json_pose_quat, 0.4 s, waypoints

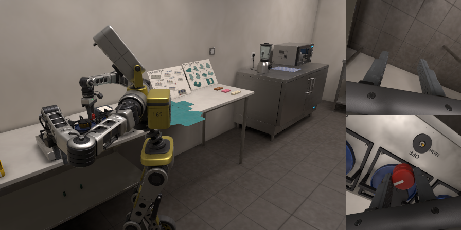R 371 -184 166, 1 0 -100, 7 100 0, 35. L 331 301 162, 0 0 -100, -82 57 0, 50. Base. Camera -182 1157 702, 4 -93 -37, -100 -3 -3
{"right": {"position": [0.371, -0.184, 0.166], "rotation": [0.004, 0.037, 0.999, -0.002], "gripper": 0.035}, "left": {"position": [0.331, 0.301, 0.162], "rotation": [0.001, -0.465, 0.885, 0.001], "gripper": 0.050}, "base": [0.000, 0.000, 0.000]}

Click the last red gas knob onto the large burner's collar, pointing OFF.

{"right": {"position": [0.353, -0.137, 0.160], "rotation": [0.000, -0.229, 0.974, -0.002], "gripper": 0.000}}
